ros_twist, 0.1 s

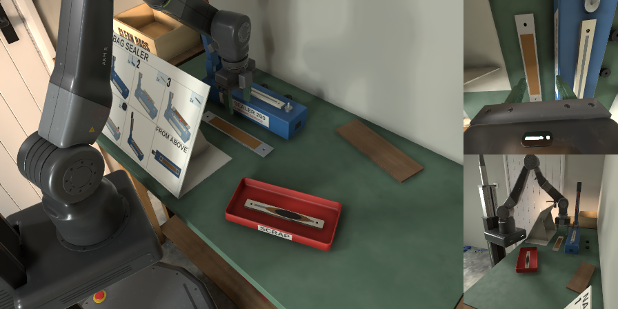R 525 147 95, 0 0 -100, 95 30 0, 62. Base. Camera 144 -604 736, 29 64 -71, 87 -48 -7

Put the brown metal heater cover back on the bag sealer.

twist: {linear: {x: -0.066, y: -0.021, z: -0.085}, angular: {x: 0.00, y: 0.00, z: 0.00}}
gripper: {position: 0.062}
cmd_vel: {linear: {x: 0.000, y: 0.000}, angular: {z: 0.00}}
